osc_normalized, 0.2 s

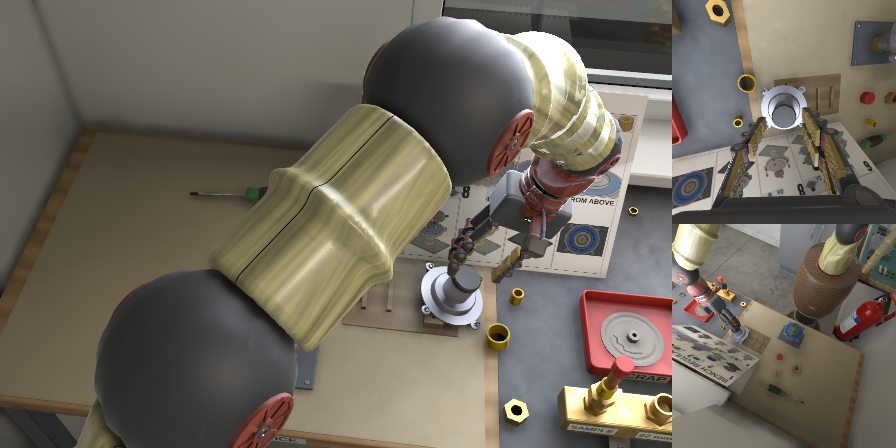R 557 -355 109, 2 28 -96, 10 95 28, 58. Camera -37 -179 950, 61 4 -79, 7 -100 1

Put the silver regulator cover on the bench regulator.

[0.002, 0.006, -0.044, 0.005, 0.002, -0.002, 0.12]
